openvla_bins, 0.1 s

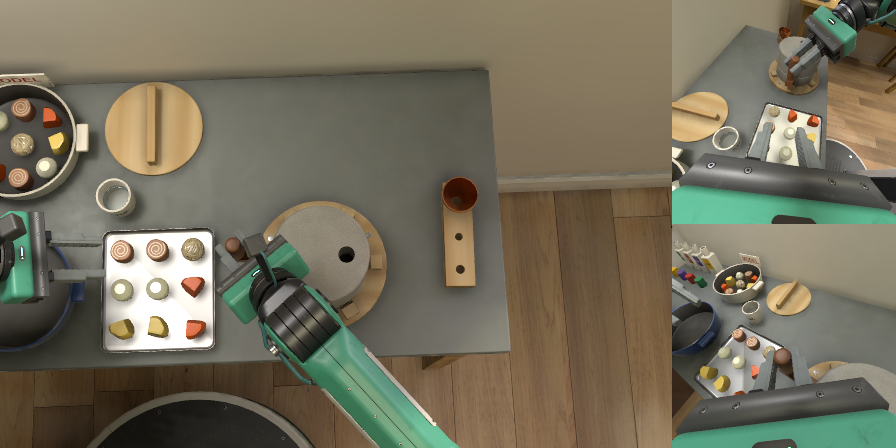R -142 31 1239, -49 -43 76, 76 -63 13, 21. L -326 46 1205, 76 3 65, 14 97 -21, 34. Base. Camera 1348, 0 -22 -98

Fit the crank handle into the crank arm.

128 128 129 128 128 128 89 128 128 128 128 128 128 79 128 128 128
